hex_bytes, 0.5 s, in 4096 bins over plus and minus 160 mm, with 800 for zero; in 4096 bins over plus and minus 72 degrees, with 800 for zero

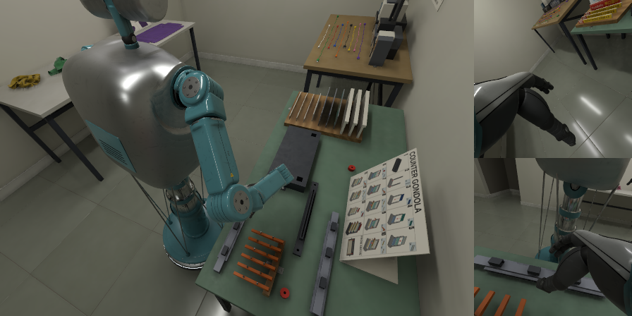R -21 780 427, -26 85 -46, -82 5 56, 62, tips 15 9 124, 24 85 126, 6 86 125. L -357 640 1054, 0 100 0, -56 0 -83, 96, tips 15 12 123, 23 -106 124, 6 -106 125. Base. Camera 1600, -4 74 67, 100 5 0

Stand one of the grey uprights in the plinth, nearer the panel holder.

8368409BF84683F7035A5800800800800800800800800800800800800800800800000800800800800800800800800800800800800
